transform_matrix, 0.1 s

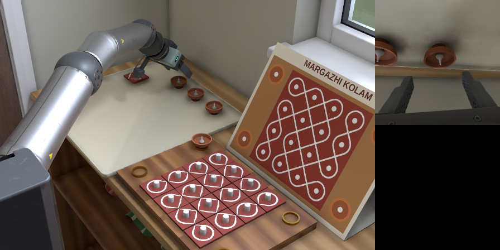R 527 -713 69, 16 -63 -76, 97 25 0, 69. Camera -678 102 851, 68 -48 -56, -58 -82 0
matrix: -0.195 0.967 0.165 0.527 0.731 0.255 -0.633 -0.713 -0.655 -0.003 -0.756 0.069; gripper: 0.069

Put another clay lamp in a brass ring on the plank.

matrix: -0.187 0.969 0.162 0.533 0.731 0.247 -0.636 -0.716 -0.656 -0.001 -0.754 0.065
